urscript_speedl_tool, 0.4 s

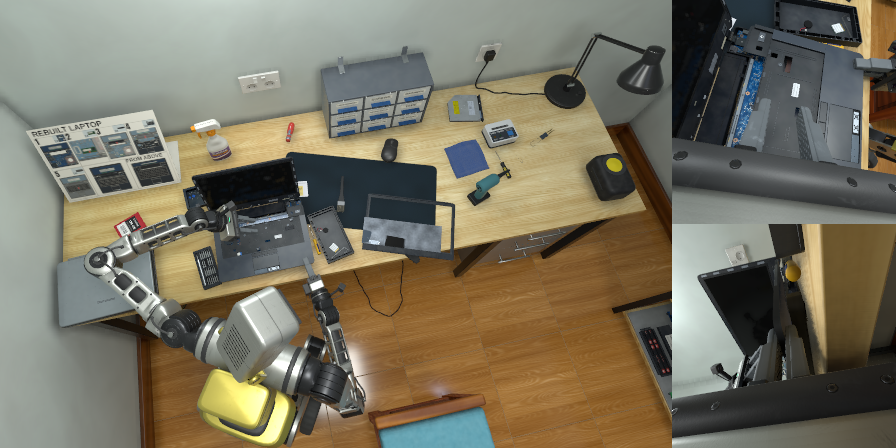R -98 1482 423, -39 0 92, 0 100 0, 6. L -280 1394 524, 69 70 16, 23 0 -97, 30. Base. Camera 1511, 1 93 36, 100 -1 0

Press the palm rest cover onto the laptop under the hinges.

speedl(in_tool([-0.001, 0.010, -0.001, -0.03, -0.02, -0.01]), a=5) # right
rq_move(218) # right
speedl(in_tool([0.000, 0.000, 0.000, 0.00, 0.00, 0.00]), a=5) # left
rq_move(185) # left
set_base([0.000, 0.000, 0.000])
